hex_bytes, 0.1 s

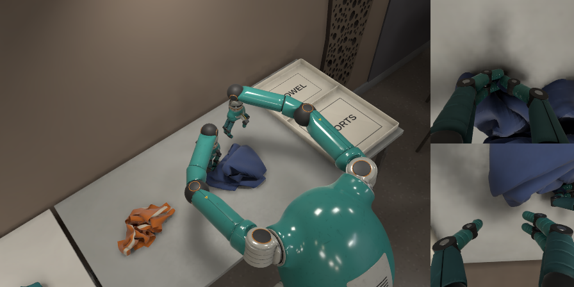R -4 1447 1269, -1 100 0, -80 0 -60, 68, tips 0 -43 146, 12 42 146, -12 42 146. L -117 1548 1146, 1 100 0, 61 0 79, 0, tips 0 4 142, 12 -6 145, -12 -8 144. Base. Camera 2367, -6 77 63, 100 7 0

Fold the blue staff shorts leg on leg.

7FB83283D7FF8017C184580080080080080080080080080083D7D97DA8017FD810FFF800800800800800800800800800800800800
